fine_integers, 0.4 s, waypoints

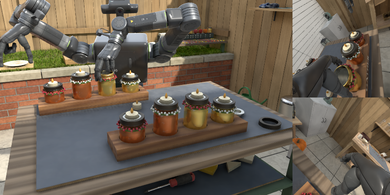R 538 -359 1077, 1 -1 -100, 55 -83 2, 84, tips 15 -3 124, 24 97 125, 6 97 125, -10 40 66, -22 39 60. L 421 -46 988, 2 -1 -100, -89 46 -2, 92, tips 16 9 124, 24 -99 126, 6 -97 125, -10 -42 61, -22 -40 54. Base. Camera 1468 107 1290, -93 2 -36, 2 100 0
53791,-35851,107727,29941,9015,84,8443,1512,-269,12419,2399,9690,12511,578,9658,12512,-1019,3997,6583,-2172,3888,5962,42073,-4606,98850,-16246,26781,-243,9156,1561,899,12405,2358,-9859,12564,593,-9656,12509,-977,-4157,6053,-2171,-4001,5436,0,0,0

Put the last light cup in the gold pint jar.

53795,-35848,107728,29942,9016,88,8513,1499,-351,12420,2397,9701,12505,576,9639,12512,-1033,4000,6612,-2145,3884,5973,42146,-4259,102069,-16305,26750,-217,9600,1474,1066,12334,2356,-10384,12511,593,-10499,12510,-976,-4005,6372,-2175,-3998,5775,11,-20,0
